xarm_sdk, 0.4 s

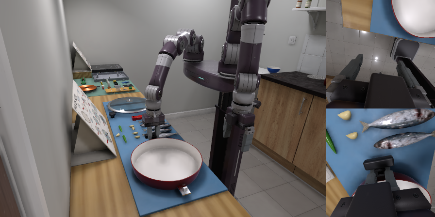R 442 158 58, 0 -1 -100, -100 1 0, 25. L 223 459 169, 0 1 -100, 0 -100 -1, 94. Base. Camera 730 982 577, -35 -85 -39, -93 37 2
right.set_servo_cartesian([441.5, 158.3, 58.4, 179.7, -0.5, -90.8])
right.set_gripper_position(223)
left.set_servo_cartesian([223.0, 458.8, 168.6, -179.6, -0.1, -0.1])
left.set_gripper_position(850)
base.move(0.0, 0.0, 0.0)

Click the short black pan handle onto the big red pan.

right.set_servo_cartesian([441.7, 158.9, 44.1, 179.8, -0.3, -90.8])
right.set_gripper_position(107)
left.set_servo_cartesian([222.6, 458.7, 168.8, -179.7, -0.1, -0.1])
base.move(0.0, 0.1, 0.0)
